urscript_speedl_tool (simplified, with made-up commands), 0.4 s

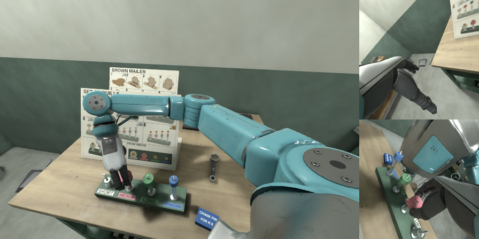R -167 381 228, 2 100 -2, 33 -2 -94, 33, tips 15 23 124, 24 70 125, 6 71 125. L -465 308 37, 0 100 0, 72 0 -70, 96, tips 15 12 123, 21 -106 124, 4 -106 125. Base. Head -46 36. Camera 1308, 0 59 81, 100 0 0

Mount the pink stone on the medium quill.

right: speedl(in_tool([0.000, 0.000, 0.022, 0.00, 0.00, 0.00]), a=5)
right: rq_move(208)
right: set_thumb([0.000, 0.000, 0.000])
right: set_index([0.000, 0.000, 0.000])
right: set_middle([0.000, 0.000, 0.000])
left: speedl(in_tool([0.000, 0.000, 0.000, 0.00, 0.00, 0.00]), a=5)
left: rq_move(0)
left: set_thumb([0.000, 0.000, 0.000])
left: set_index([0.000, 0.000, 0.000])
left: set_middle([0.000, 0.000, 0.000])
set_base([0.000, 0.000, 0.000])
set_head([0.00, 0.00])
